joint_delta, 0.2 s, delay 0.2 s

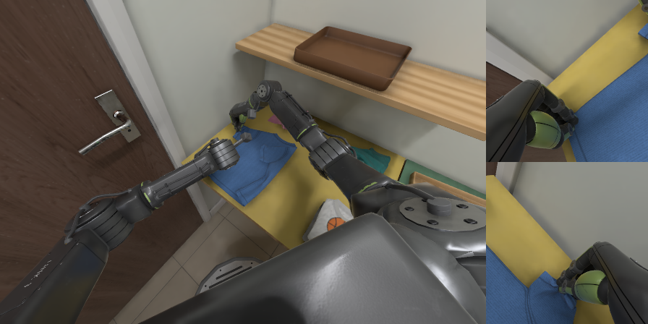R joints 47 26 -28 62 59 -69 -36, 622 -236 39, 0 0 -100, 73 68 0, 0, tips 15 46 125, 22 53 126, 2 49 126, -13 47 121, -28 49 109. L joints 55 -1 -80 84 18 -103 97, 471 -68 29, -1 0 -100, -92 -38 1, 0, tips 14 -45 122, 23 -52 126, 3 -50 125, -13 -50 122, -27 -52 109. Torso joints 367. Base. Head -23 54. Camera 91 -30 586, 54 -23 -81, -39 -92 0

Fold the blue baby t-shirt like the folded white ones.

Rt505535482i498479491m503489494r500501501l500500500 L498499502493496498508511t500516501i500487501m499489501r500490500l499488501 E500500
